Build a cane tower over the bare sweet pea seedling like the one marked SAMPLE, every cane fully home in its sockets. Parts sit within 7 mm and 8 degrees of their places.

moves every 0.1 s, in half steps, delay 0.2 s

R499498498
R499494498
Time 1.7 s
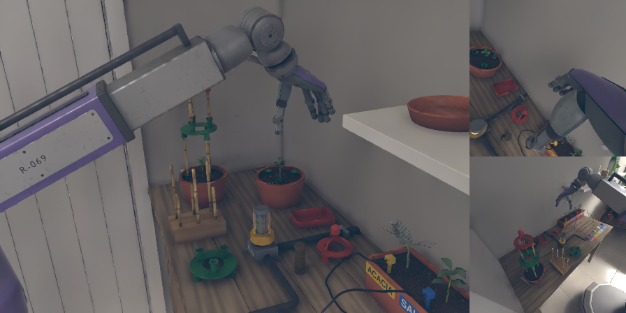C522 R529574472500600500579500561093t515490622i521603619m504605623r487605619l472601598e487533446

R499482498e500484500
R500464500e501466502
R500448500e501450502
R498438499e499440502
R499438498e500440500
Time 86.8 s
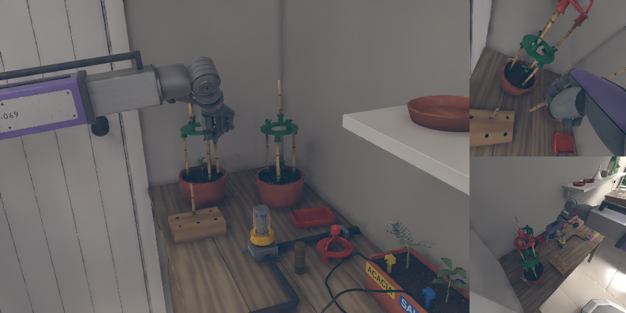C522 R484598523500600500521500598000t526569591i521592622m506534600r492527581l482528572e460548489

R580426558502512499500
R579428560501512498500
R581428561501512498500
R579430560501514498500
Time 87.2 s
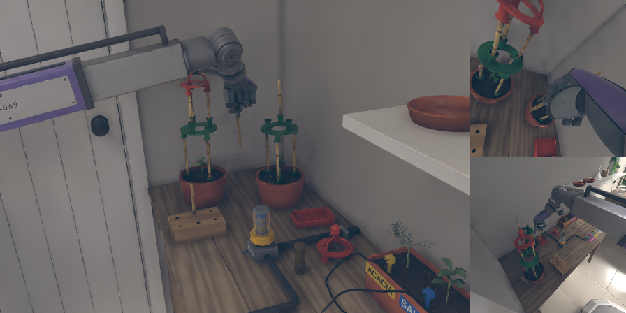C522 R499584534500600500529500596000t526569591i521592622m506534600r492527581l482528572e473536500

R571434554502512499500
R559444544502510501500
R537464526
hold
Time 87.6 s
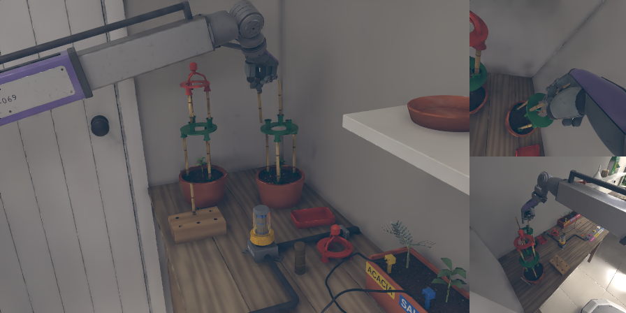C522 R514572545500600500537500593000t526569591i521592622m506534600r492527581l482528572e485526510

R500496500501500498500
hold
hold
hold
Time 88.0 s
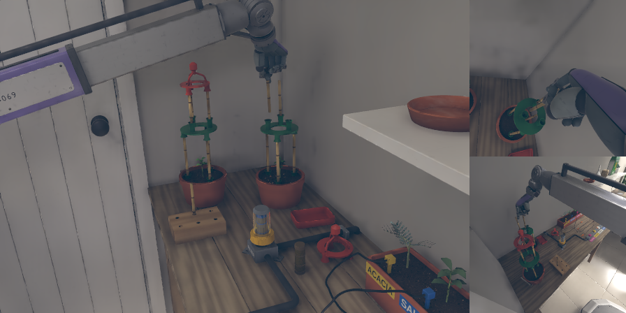C522 R517569548500600500538500593000t526569591i521592622m506534600r492527581l482528572e487524512

hold
R497498497
hold
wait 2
R499512496495500505500
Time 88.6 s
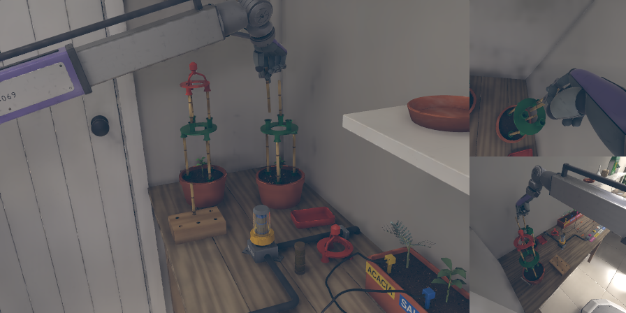C522 R517569548500600500538500593000t526569591i521592622m506534600r492527581l482528572e487524512

R498526493489500510500
R499534496
R499534498
R499540498
R497544497
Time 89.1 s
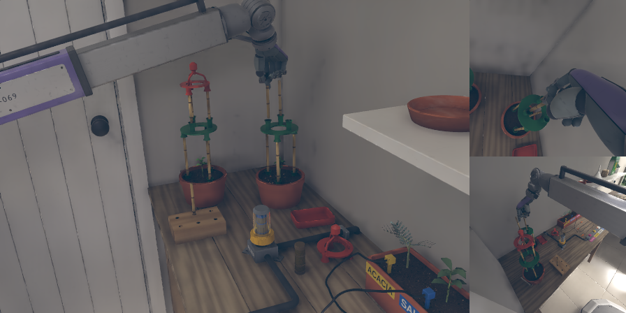C522 R517574547496600495538506592000t526569591i521592622m506534600r492527581l482528572e489528513

R499534498
hold
hold
hold
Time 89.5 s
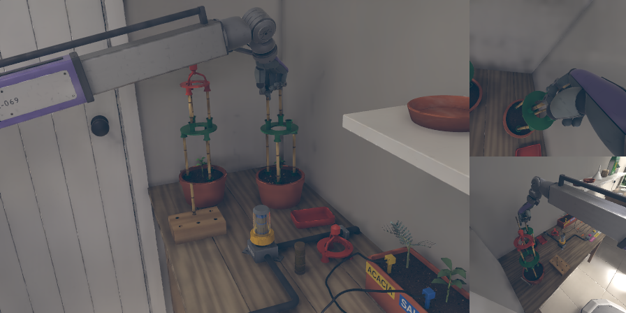C522 R517581547496600495538506592000t526569591i521592622m506534600r492527581l482528572e489533513

hold
hold
Rt501497504
Rm500499500
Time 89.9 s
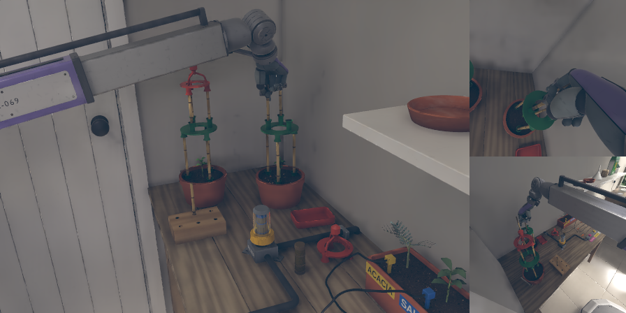C522 R517581547496600495538506592000t526569591i521592622m506534600r492527581l482528572e489534513

Rt502497504
Rt502497503
hold
Rt502499501m500501500
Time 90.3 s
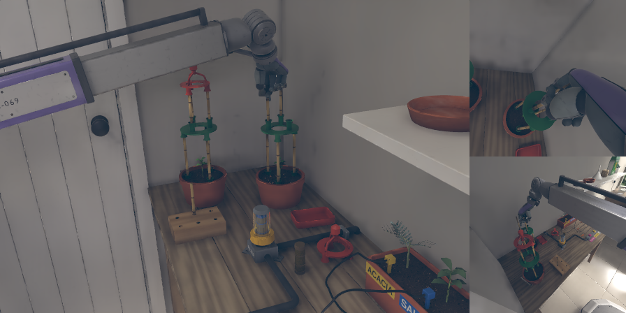C522 R517581547496600495538506592000t528567595i521592622m506533599r492527581l482528572e489534513

Rt502501500
Rt502502499
hold
Rt502501499
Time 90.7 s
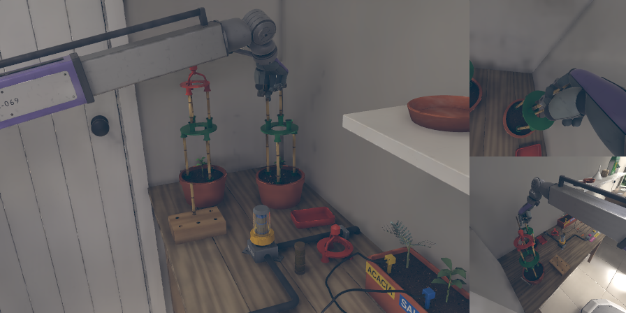C522 R517581547496600495538506592000t530565596i521592622m506533599r492527581l482528572e489534513

hold
hold
Rt501500500
R499494498t508500504
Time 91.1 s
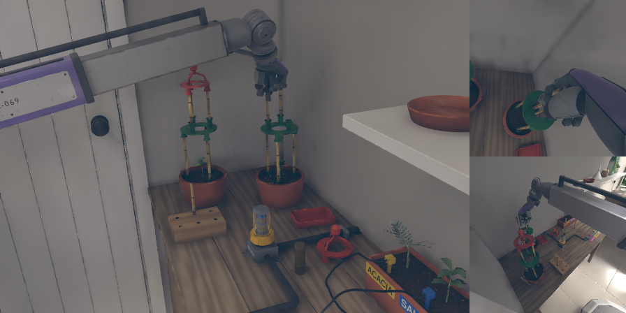C522 R517581547496600495538506592000t533567595i521592622m506534599r492527581l482528572e489534513

R501470498t509500504
R501442496t508500504
R499418496t504499503
R491416496
R463450490t501499502
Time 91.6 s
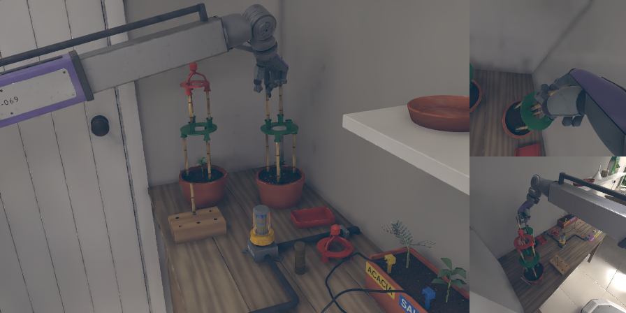C522 R517575547496600495538506592000t541567600i521592622m506534599r492527581l482528572e489526513

R432496484501500498500
R412540479502500499500t501500501
R409562476
R414574473502500499500t500500501
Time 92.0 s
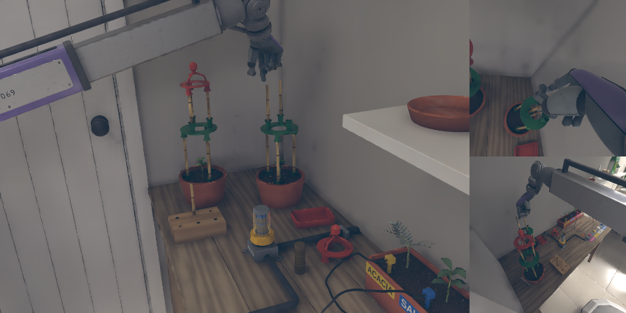C522 R507570545497600496538505592000t543565602i521592622m506534599r492527581l482528572e479524511

R415578469
R417578463
R420578458502500499500
R424578453
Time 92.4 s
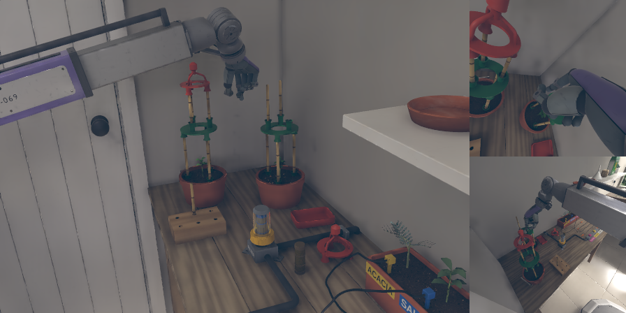C522 R493582540498600497538504592000t543565603i521592622m506534599r492527581l482528572e463537504

R426578450
R429576446500500500500
R430576444
R433576439502500499500
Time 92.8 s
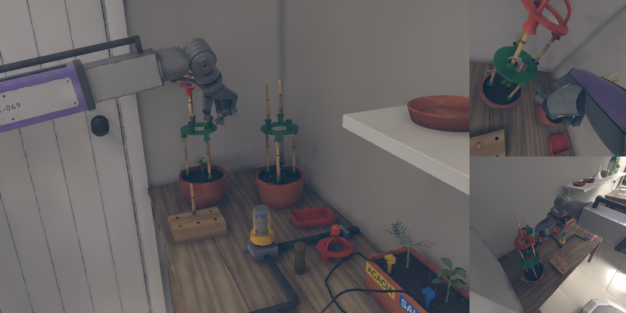C522 R479597532499600498538502592000t543565603i521592622m506534599r492527581l482528572e448550495

R438574436
R446566440
R455556451500500500500
R471534470
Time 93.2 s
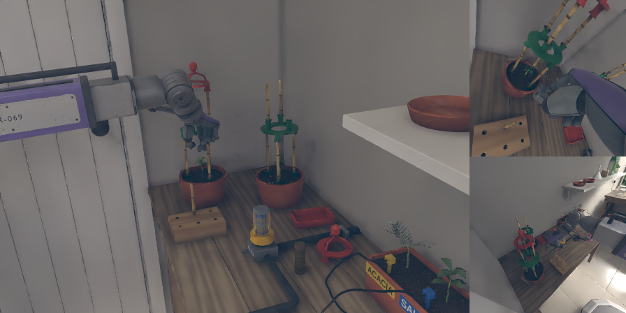C522 R466613519500600500538500592000t543565603i521592622m506534599r492527581l482528572e435562485

R487514486
hold
hold
hold
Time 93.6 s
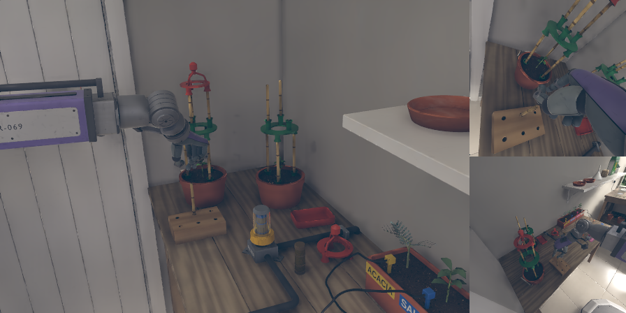C522 R462618516500600500538500592000t543565603i521592622m506534599r492527581l482528572e432566481

hold
hold
R500498500
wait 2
R500528500501500498500
R500556500
R500578500
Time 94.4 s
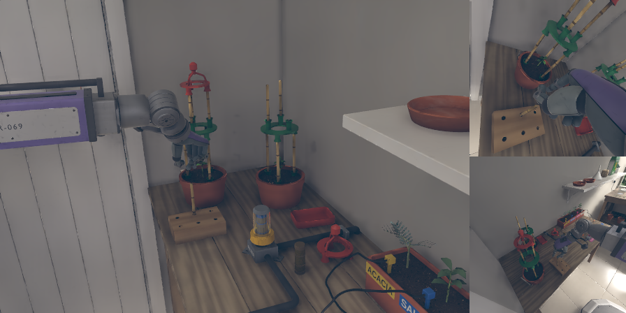C522 R463618516500600499538501592000t543565603i521592622m506534599r492527581l482528572e432567482

R500576500
R498568499
R494558500
R494534500
